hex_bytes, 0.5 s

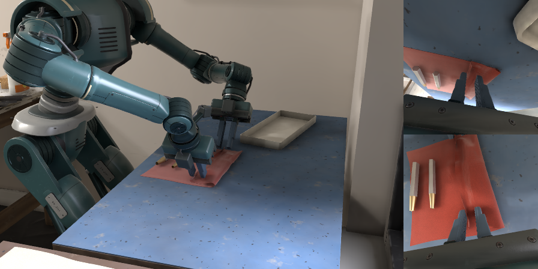R -6 454 1072, 20 82 53, 94 0 -35, 18. L 67 447 1254, -20 81 -55, 94 1 -33, 18. Base. Camera 475, 0 32 95, 100 -1 0

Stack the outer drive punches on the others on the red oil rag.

8376656348008008009ED67B67E74C80293F816509800800800
